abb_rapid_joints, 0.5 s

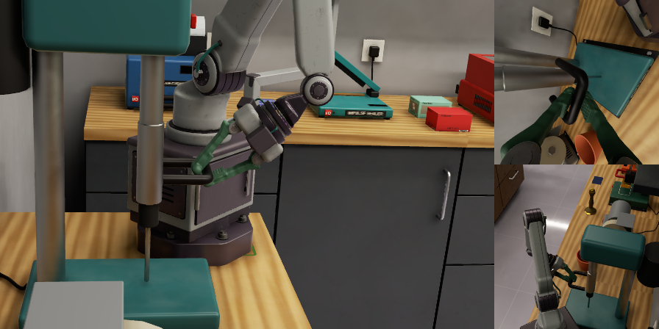R joints 13 28 139 -51 58 77, 165 -187 233, -54 -55 -63, 44 45 -77, 8. Camera 844 -1050 615, -54 78 -32, 81 59 7
MoveAbsJ [13.4,28.1,139.3,-51.3,58.0,77.3], vmax, fine, tool0;
g_MoveTo 8.2;

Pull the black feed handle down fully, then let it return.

MoveAbsJ [13.7,13.5,135.6,-44.4,69.8,62.3], vmax, fine, tool0;
g_MoveTo 0.0;
